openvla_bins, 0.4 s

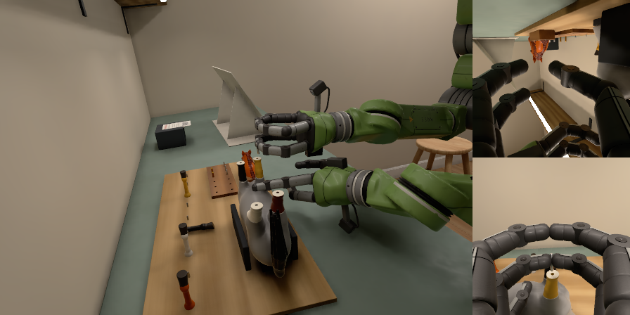R 34 -40 516, -98 12 -13, -17 -36 92, 0, tips 19 -8 130, 18 5 130, -18 7 131, -18 -8 131. L 117 44 588, -56 -4 83, -80 26 -54, 21, tips 18 4 145, 18 -33 147, -18 -33 146, -18 109 122. Base. Camera 359, -12 -92 -38

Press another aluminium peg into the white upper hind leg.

129 130 129 128 128 128 0 128 128 128 128 128 128 128 128 128 128 128 128 128 128 128 128 128 128 44 128 128 128 128 128 128 128 128 128 128 128 128 128 128 128
